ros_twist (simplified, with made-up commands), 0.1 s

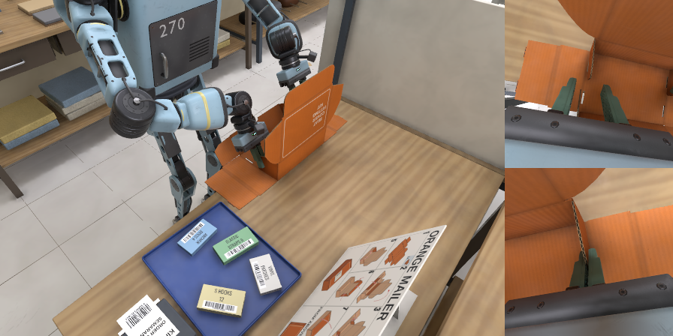R 474 -51 816, 51 1 -86, 1 -100 0, 2. L 433 199 910, 52 -1 -85, -2 -100 0, 40. Base. Camera 965 -615 1582, -47 50 -73, 72 69 0

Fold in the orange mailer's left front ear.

right_twist: {linear: {x: 0.000, y: 0.000, z: 0.000}, angular: {x: 0.00, y: 0.00, z: 0.00}}
right_gripper: {position: 0.000}
left_twist: {linear: {x: 0.011, y: 0.004, z: -0.004}, angular: {x: 0.00, y: 0.00, z: 0.00}}
left_gripper: {position: 0.040}
cmd_vel: {linear: {x: 0.000, y: 0.000}, angular: {z: 0.00}}
